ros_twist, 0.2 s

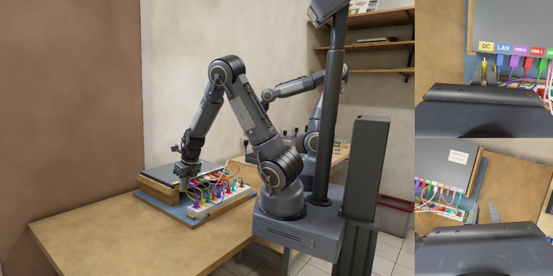R 402 -260 286, 45 13 -88, 20 -98 -4, 22. L 462 183 111, 25 -4 -97, -15 -99 0, 10. Base. Camera -185 984 543, 54 -81 -21, -83 -56 2

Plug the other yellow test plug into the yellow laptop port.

right_twist: {linear: {x: -0.009, y: -0.015, z: -0.002}, angular: {x: -0.03, y: -0.02, z: 0.02}}
right_gripper: {position: 0.022}
left_twist: {linear: {x: 0.000, y: 0.000, z: 0.000}, angular: {x: 0.00, y: 0.00, z: 0.00}}
left_gripper: {position: 0.000}
cmd_vel: {linear: {x: 0.000, y: 0.000}, angular: {z: 0.00}}
